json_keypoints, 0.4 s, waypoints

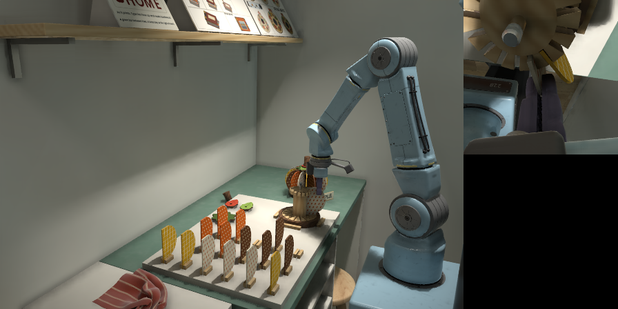R 364 -150 123, 0 0 -100, 38 -92 0, 2. Base. Camera 47 1084 581, 45 -86 -26, -89 -46 0
{"arm": {"points": [364.3, -150.1, 243.3, 360.3, -139.6, 123.3, 368.6, -159.8, 123.3]}, "base": [0.0, 0.0, 0.000]}

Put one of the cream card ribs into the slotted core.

{"arm": {"points": [364.1, -150.1, 235.3, 358.4, -135.0, 115.3, 370.5, -164.4, 115.3]}, "base": [0.0, 0.5, 0.000]}
